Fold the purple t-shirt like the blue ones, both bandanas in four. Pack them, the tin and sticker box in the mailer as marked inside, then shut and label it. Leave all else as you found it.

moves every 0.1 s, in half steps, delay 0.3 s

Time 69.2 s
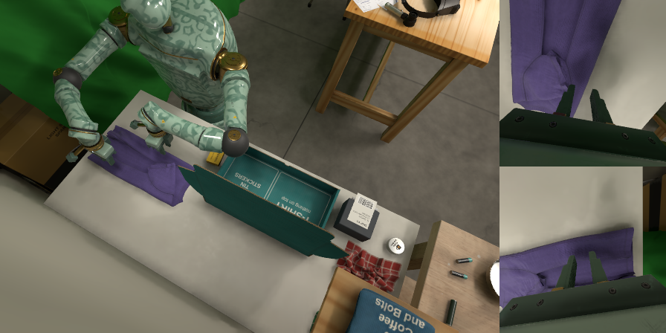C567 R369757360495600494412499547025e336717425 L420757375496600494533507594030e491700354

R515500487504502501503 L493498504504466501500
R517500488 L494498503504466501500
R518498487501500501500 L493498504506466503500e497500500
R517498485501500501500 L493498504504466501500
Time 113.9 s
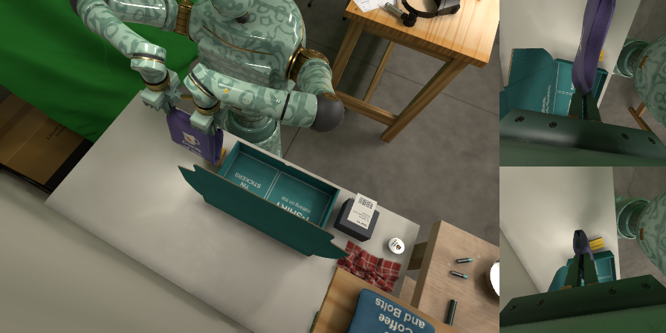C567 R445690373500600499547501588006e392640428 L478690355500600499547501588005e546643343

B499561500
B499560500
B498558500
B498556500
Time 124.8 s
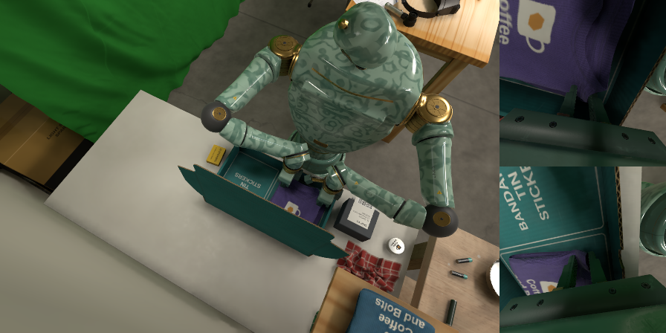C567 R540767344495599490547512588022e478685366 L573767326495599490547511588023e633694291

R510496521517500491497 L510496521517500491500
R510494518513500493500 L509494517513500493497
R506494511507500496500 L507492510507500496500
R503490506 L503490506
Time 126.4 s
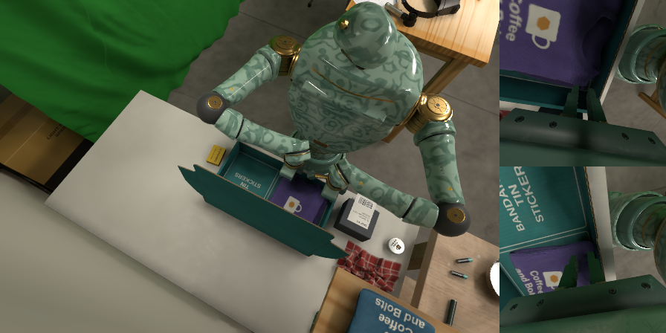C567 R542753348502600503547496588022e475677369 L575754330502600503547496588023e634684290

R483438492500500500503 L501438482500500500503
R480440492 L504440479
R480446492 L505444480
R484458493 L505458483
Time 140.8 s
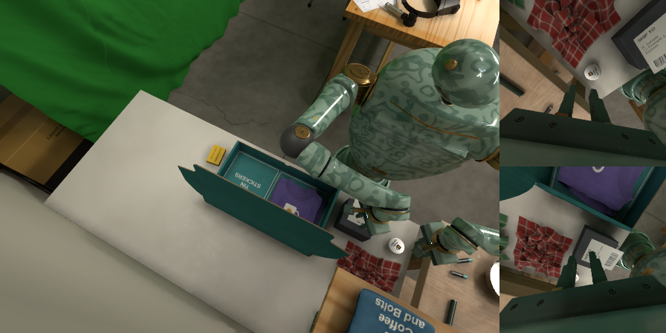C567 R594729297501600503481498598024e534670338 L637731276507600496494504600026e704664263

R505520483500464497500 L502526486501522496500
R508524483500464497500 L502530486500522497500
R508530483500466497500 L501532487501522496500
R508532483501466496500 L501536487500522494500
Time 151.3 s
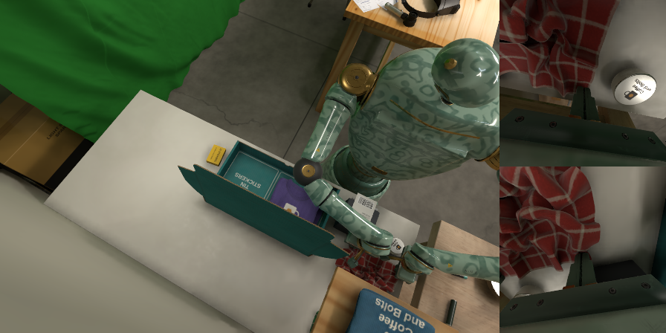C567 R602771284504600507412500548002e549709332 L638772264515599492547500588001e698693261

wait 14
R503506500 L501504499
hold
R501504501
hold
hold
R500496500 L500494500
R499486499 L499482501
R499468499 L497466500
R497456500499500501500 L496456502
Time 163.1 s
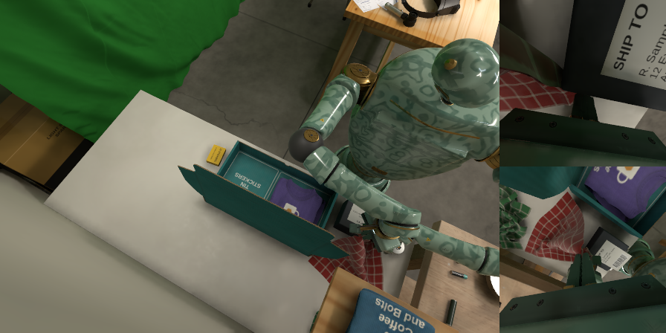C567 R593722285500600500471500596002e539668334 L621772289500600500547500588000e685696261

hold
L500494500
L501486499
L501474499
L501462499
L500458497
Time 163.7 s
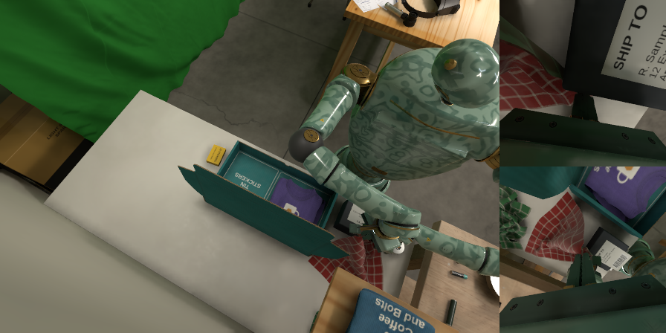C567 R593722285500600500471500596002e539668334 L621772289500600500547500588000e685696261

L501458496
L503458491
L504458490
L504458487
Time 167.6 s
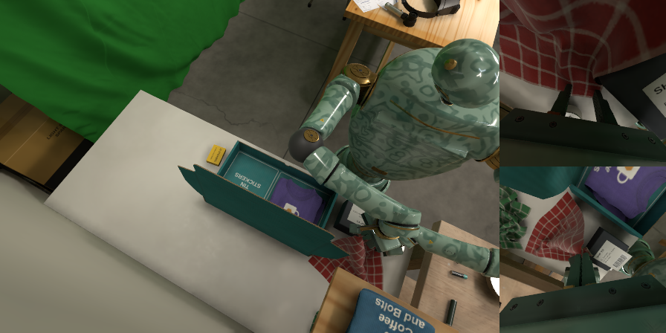C567 R593722285500600500471500596002e539667334 L622771287500600500496500600040e685691261

L500504500
hold
L501506501
hold
hold
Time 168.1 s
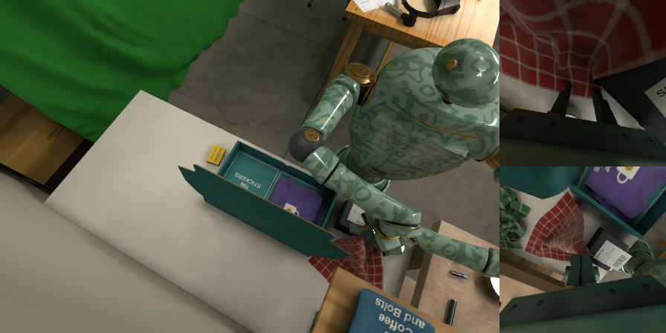C567 R593722285500600500471500596002e539667334 L622772287500600500496500600040e685692261

L500504500
hold
hold
L501504501500500500496
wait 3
L500506500500500500497
hold
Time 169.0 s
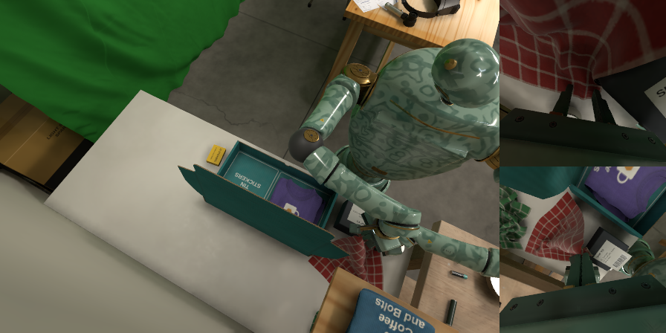C567 R593722285500600500471500596002e539668334 L622772287500600500496500600036e685692261

hold
L503504500
hold
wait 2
L500506500
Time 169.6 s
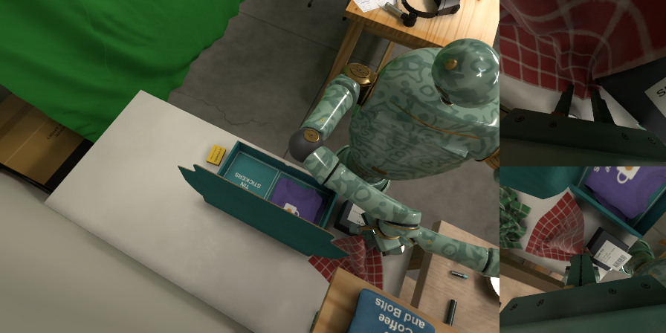C567 R593722285500600500471500596002e539668334 L622772287500600500496500600033e685692261

hold
hold
hold
L501504501
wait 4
L500506500
hold
hold
hold
L501504501
hold
hold
hold
L500506500
hold
hold
hold
L501504501
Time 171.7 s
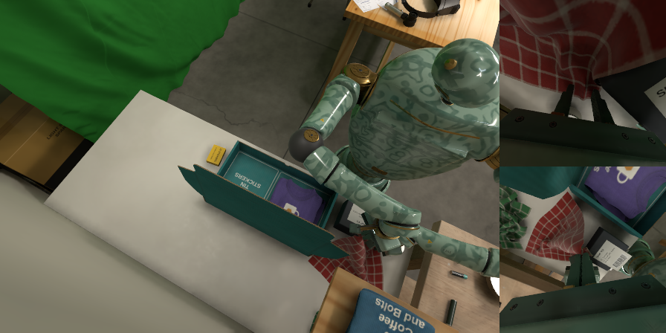C567 R593722285500600500471500596002e539667334 L622772287500600500496500600033e685692261

hold
hold
hold
L500506500
hold
hold
hold
L501504501
hold
hold
hold
L500506500
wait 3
L501504501
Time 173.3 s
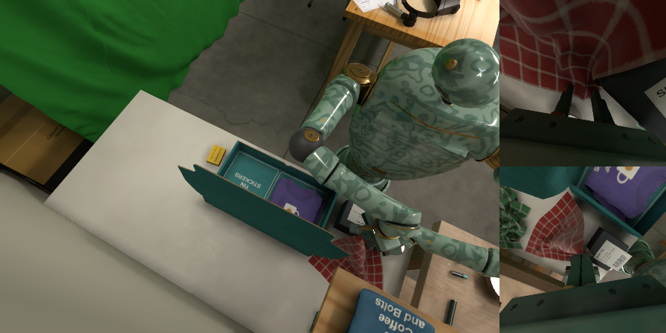C567 R593722285500600500471500596002e539667334 L622772287500600500496500600033e685692261

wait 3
L500506500
hold
L501506501500500500496
hold
hold
L501504499
L501504499500500500496
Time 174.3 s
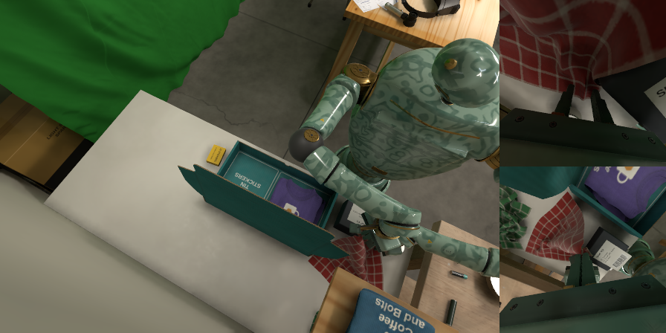C567 R593722285500600500471500596002e539667334 L622772287500600500496500600029e685692261

hold
L501506501
hold
L501506501500500500496
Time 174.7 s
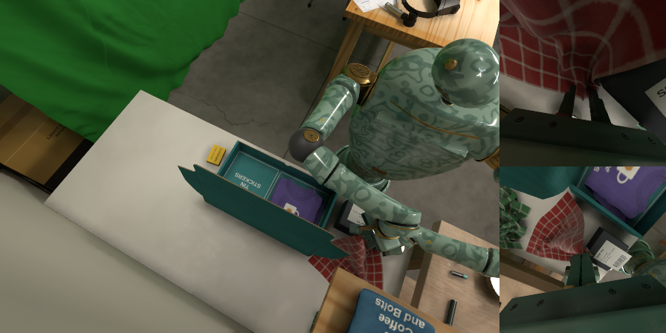C567 R593722285500600500471500596002e539668334 L622772287500600500496500600026e685692261

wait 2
L501504501
L501504501501500499497
L501506501
hold
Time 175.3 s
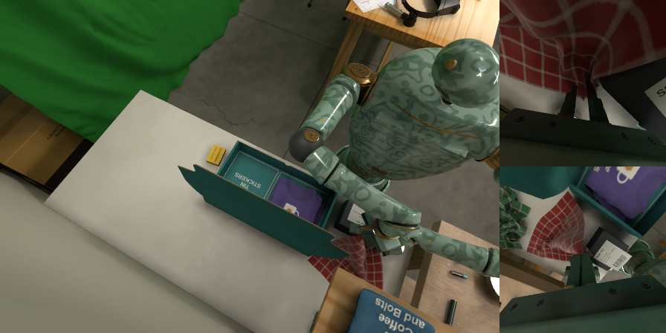C567 R593722285500600500471500596002e539668334 L622772287500600500495500600022e685692261

hold
hold
hold
L501504501
hold
hold
L501506501
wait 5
L501504501
hold
hold
L501506501
hold
hold
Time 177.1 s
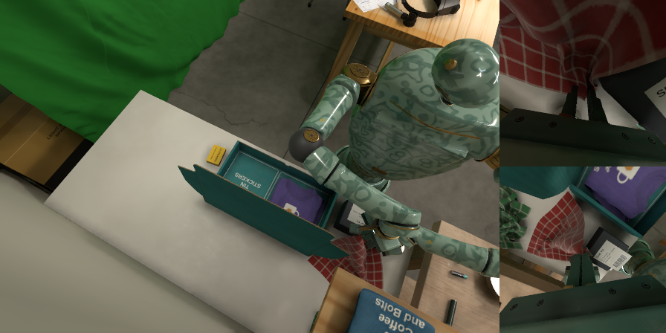C567 R593722285500600500471500596002e539668334 L622772287500600500496500600019e685692261

hold
hold
hold
L501504501
hold
hold
L501506501
hold
hold
hold
hold
hold
L501504501
hold
hold
L501506501
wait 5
L501504501
hold
hold
L501506501
hold
hold
hold
hold
L501504501500500500496
hold
L501506499
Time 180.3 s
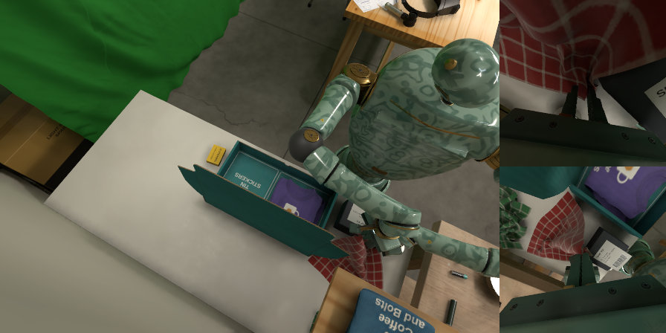C567 R593722285500600500471500596002e539667334 L622772287500600500496500600019e685692261

hold
L501506501500500500496
hold
hold
L501504501
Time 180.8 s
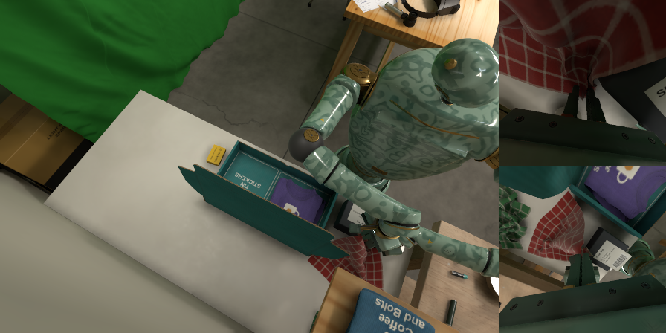C567 R593722285500600500471500596002e539667334 L622772287500600500496500600015e685692261

L503504500500500500497
hold
L500506500
hold
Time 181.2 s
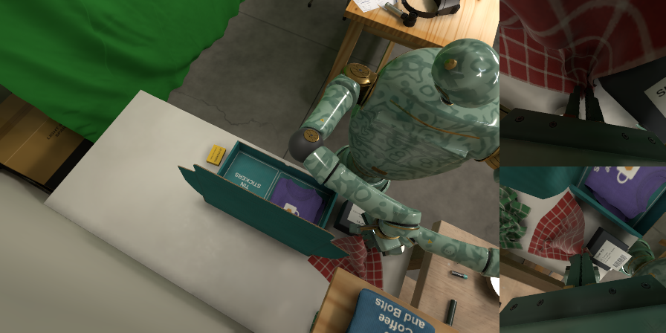C567 R593722285500600500471500596002e539668334 L622772287500600500496500600007e685692261

L501506501500500500497
hold
L503504500501500499505
hold
L500506500500500500495
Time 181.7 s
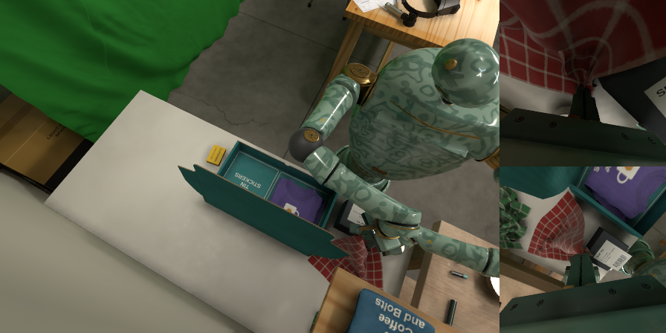C567 R593722285500600500471500596002e539667334 L622772287500600500496500600002e685692261

hold
hold
hold
L501504501
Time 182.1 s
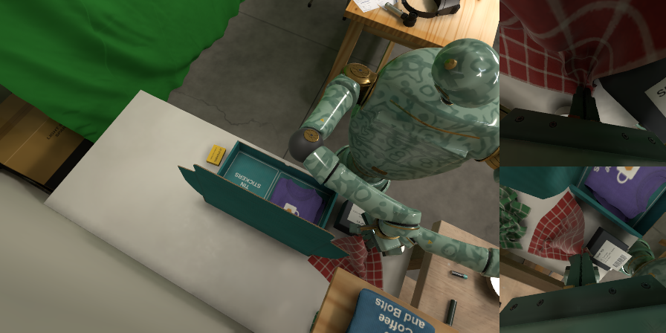C567 R593722285500600500471500596002e539667334 L622772287500600500496500600002e685692261

hold
hold
L501506501
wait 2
R499498501 L500494500500502500500
R499496501500496500500 L501482499
R497494503500492500500 L501464499499504499500
R497494506499490501500 L501450499499508499500
R494494506499488501500 L503442494500510500500
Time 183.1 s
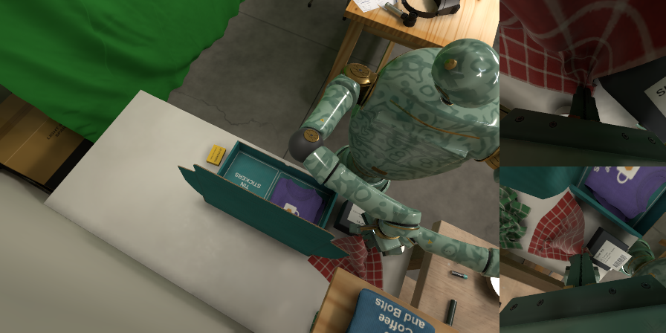C567 R593722285500600501471500596002e539667334 L622772287500600500496500600002e685692261

R494494506500484500500 L504442490501510499500
R496494507500482500500 L510444484501514499500
R495494509500480500500 L514448480500516500500
R495492509500480500500 L519448477500516500500
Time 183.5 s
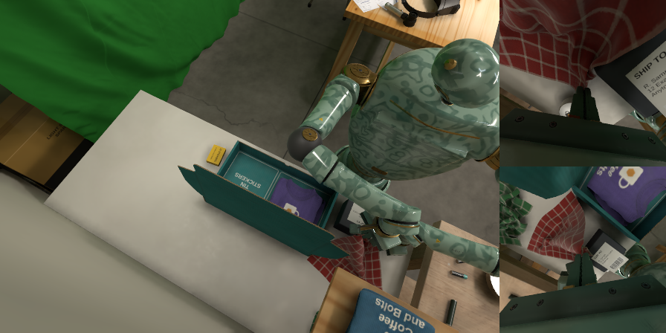C567 R592721286500600500463500593002e538667335 L622762286500600499501501600002e686685260

R495492509500480500500 L523448473500516500500
R495494509500480500500 L523450470500516500500
R495494509500478500500 L523450473500516500500
R492494509501478501500 L522448474499516499500
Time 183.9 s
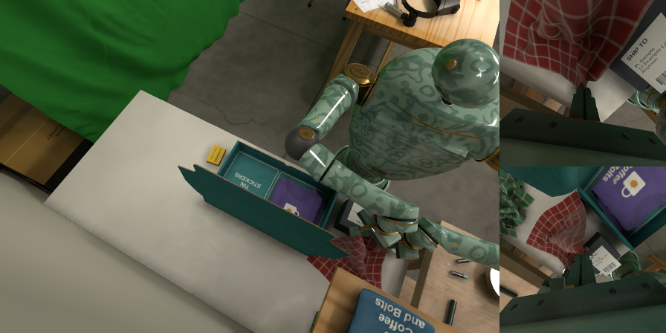C567 R591720287500600500450500587002e537668336 L625750281500600500512500599002e692678260

R493494510501478501500 L522448474499516499500
R493492510500476500500 L521448475501516499500
R492492509500474500500 L521448475501516499500
R490492510500474500500 L521448475500516500500
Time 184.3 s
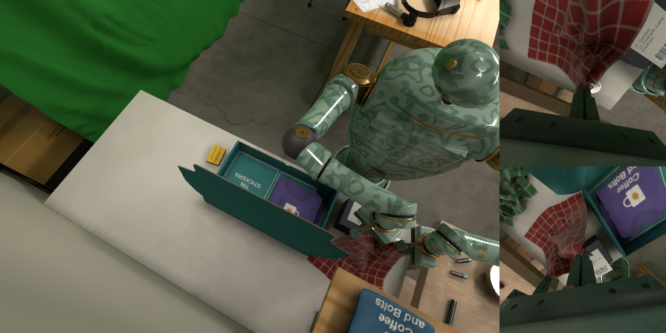C567 R589718289500600500436500577002e535669337 L630739275500600500525500597002e700672261

R492492512500476500500 L519450477500516500500
R492492512501476499500 L521452478499516499500
R490494510500478500500 L519454480499514499500
R493496507500484500500 L514464486500512500500
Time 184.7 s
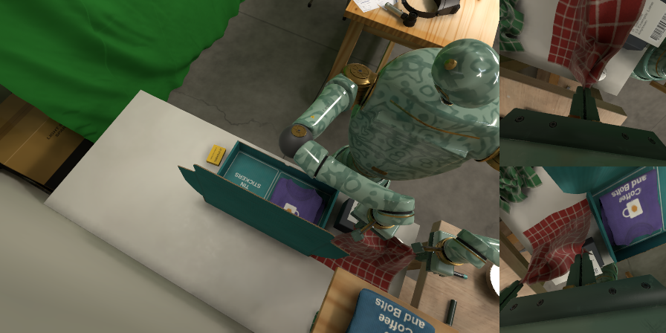C567 R587717291499600500423500563002e533670338 L635727269500600500536500593002e707667263

R497496506500488500500 L510476490500508500500
L506488494
L503496500
hold
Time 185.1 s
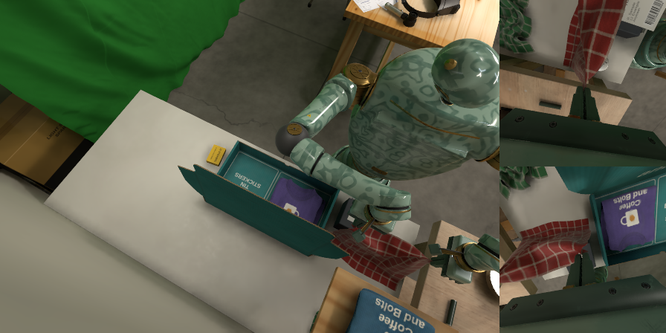C567 R586716293500600500414500550002e531671340 L638718265500600500546500589002e711663265

hold
hold
R499498501
R499494501 L499496501
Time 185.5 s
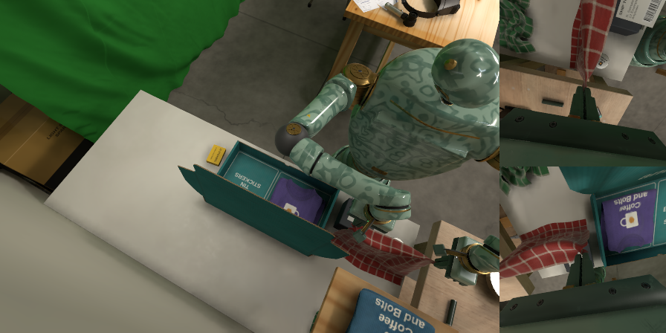C567 R586715293500600500412500548002e531671340 L639716264500600500547500588002e712663265

R500484503e503482506 L500484503e500488503
R503472503e506464508 L501472501e502476507
R503462503e509452511 L503462503e500466508
R500454503e509448511 L501454501e500458508
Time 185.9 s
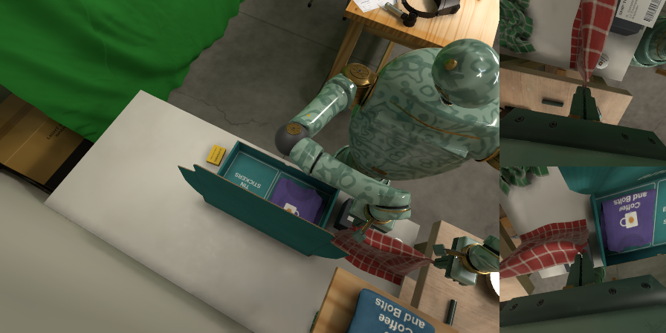C567 R585715293500600500412500548002e531669341 L639715264500600500547500588002e712662265

R499446501e510444512 L499446501e500454511
R500452503e509450511 L500450503e500456511
R501462501499498501500e509460508 L501462501e500464508
R500462500e509460508 L500464500e500464508
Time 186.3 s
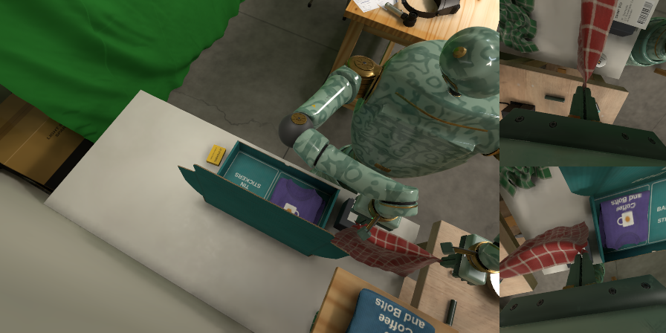C567 R586707293500600500412500548002e533661343 L639707264500600500547500588002e712655267

R500462500e509460508 L500462500499500501500e500460508
R501458501e509458508 L501458501e500458508
R501456501e509456508 L501456501e500458508
R500456500e507454510 L500454500e497456509
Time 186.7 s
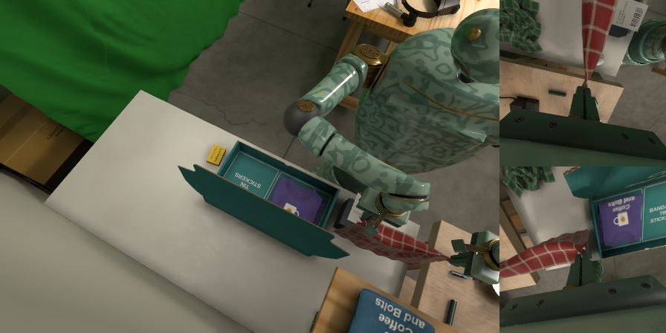C567 R586696293499600499412500547002e535648345 L639697264500600500547500588002e712644270

R500458500e506456508 L500458500e496458507
R499458501e507460507 L500460500e497460506
R499460501e506460506 L500460500e497460506
R500458500e507458507 L501456501e497458506
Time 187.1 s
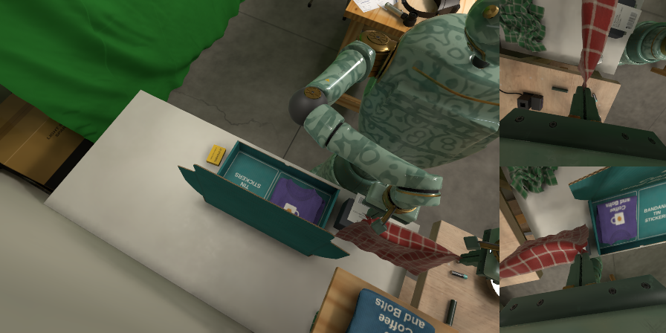C567 R586688293499600500412500547002e537641347 L639688264500600499547501588002e712637271

R500458500e506458506 L501458501e497460506
R500464500e506462506 L500464500e496462504
R500476500e504472504 L500476500e497470503
R500488500501500499500e501484501 L500488500e499486501
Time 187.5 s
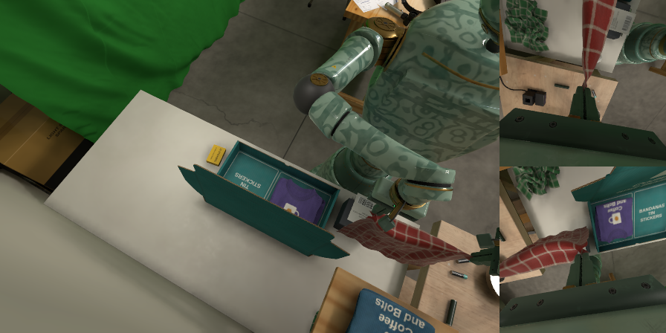C567 R585677293499600500412500547002e538629348 L639678264500600500547500588002e712625273

Re500496500
L500498500501500499500
hold
hold
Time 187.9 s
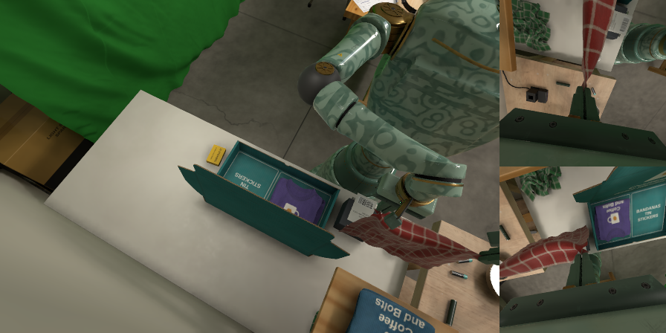C567 R585673293500600500412500547002e539625349 L639674264500600499547501588002e711621273

hold
hold
hold
hold
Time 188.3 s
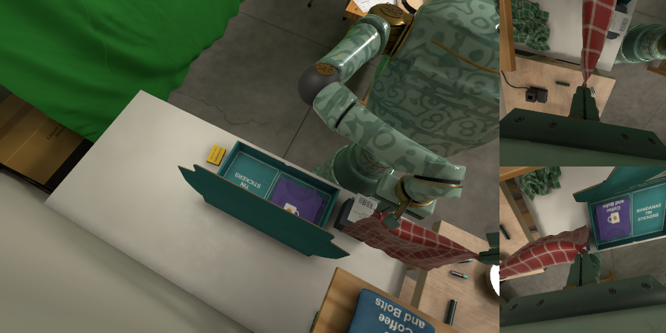C567 R585673293500600500412500547002e539625349 L639674264501600500547500588002e711621273

hold
hold
hold
hold
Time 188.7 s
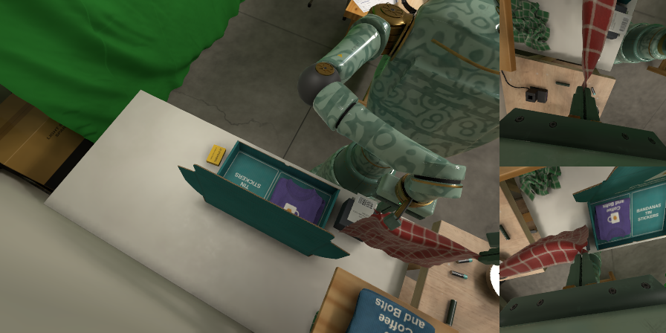C567 R585673293500600500412500547002e539625349 L639674264501600500547500588002e711621273

hold
hold
B500498500
B500495500
B500491500
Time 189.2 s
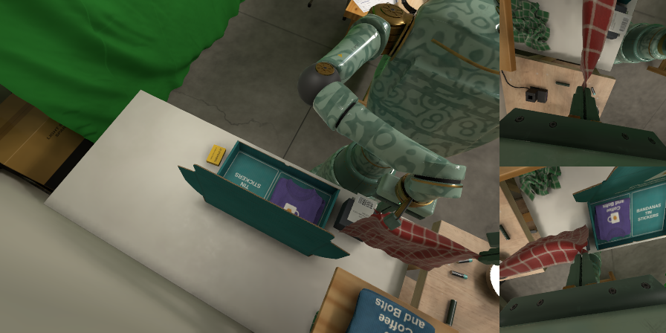C567 R585673293500600500412500547002e539625349 L639674264501600500547500588002e711621273

B500487500
B500482500
B499478500
B499475501
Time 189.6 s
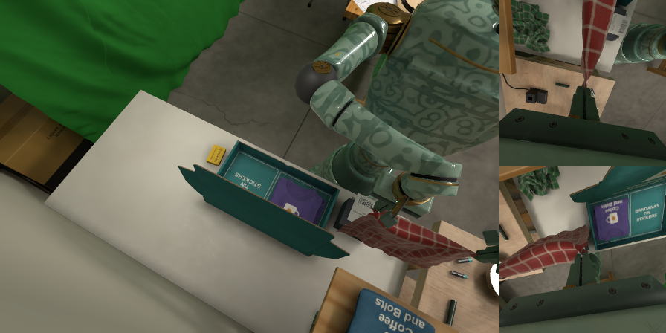C567 R583673294500600500412500547002e537625350 L637674265500600500547500588002e709621274

B499472501
B500468500
B500464500
B499461501
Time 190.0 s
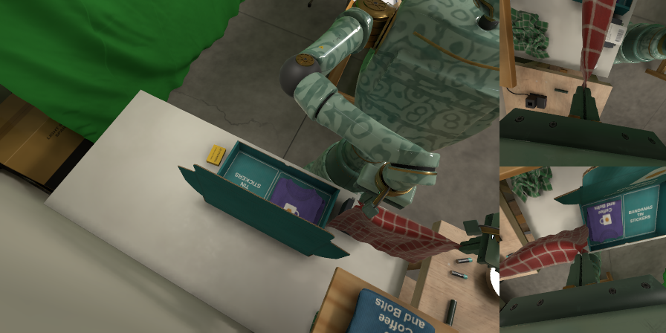C567 R574673300500600500412500547002e529625354 L628674271500600500547500588002e701621279

B499458501
B499456500
B499453500
B499450501
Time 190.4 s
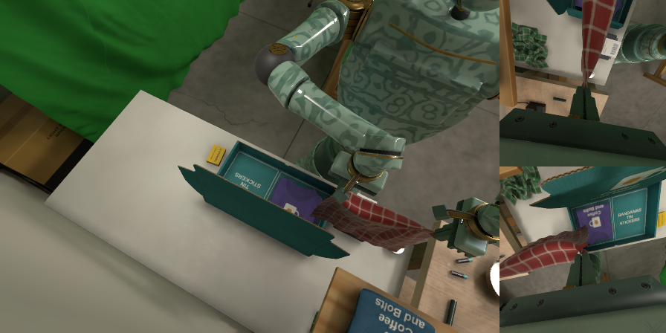C567 R558673309500600500412500547002e511625364 L612674280500600500547500588002e684621289

B499447501
B499445500
B499443500
B499442501
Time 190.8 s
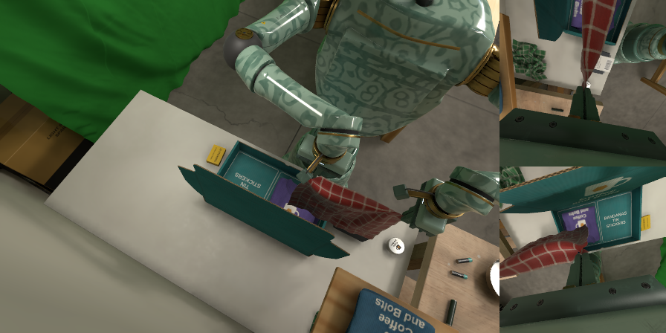C567 R539673319500600500412500547002e492625375 L593674291500600500547500588002e665621300

B499441501
B498439501
B498438501
B499438501
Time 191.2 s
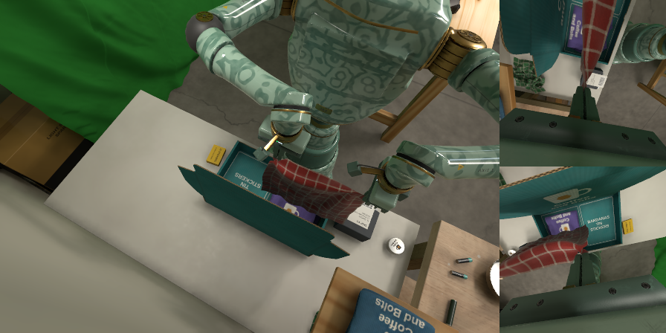C567 R520673330500600500412500547002e476625384 L574674302501600500547500588002e648621310

B499437500
B499437500
B499437501
B499437501
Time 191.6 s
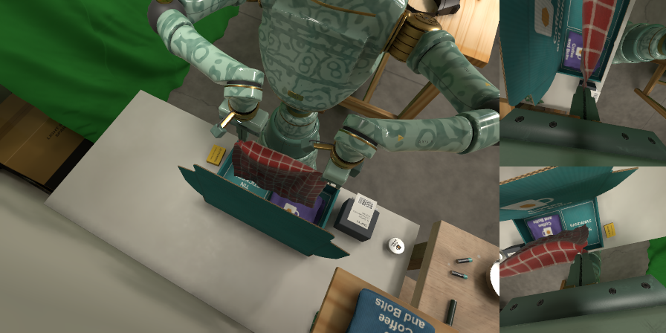C567 R496673344500600500412500547002e452625397 L550673316500600500546500589002e625621324

B498438501
B498440501
B499440501
B499442501
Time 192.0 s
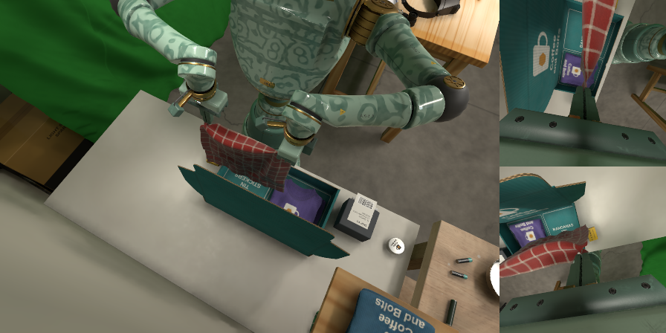C567 R472673358500600500411500547002e428625411 L526674329501600500546500589002e600621337

B499443500
B499445500
B499447501
B499450501
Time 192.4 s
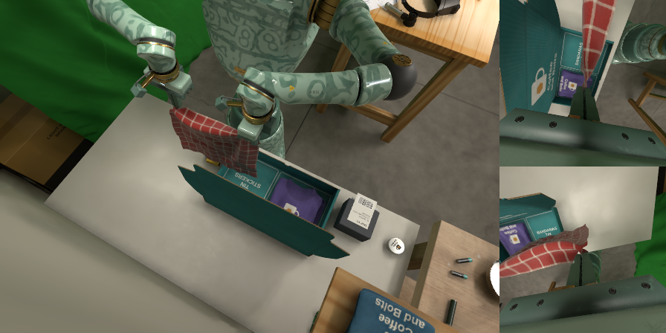C567 R449673370500600500411500546002e405625424 L503674342501600500546500589002e578621351

B499453500
B499455500
B499458501
B499461501
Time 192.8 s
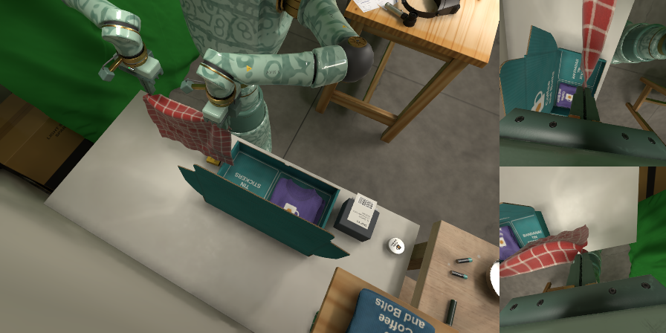C567 R427673383500600500411500546002e380625438 L481674355501600500546500589002e553621365

B499464500
B500468500
B500472500
B499475500
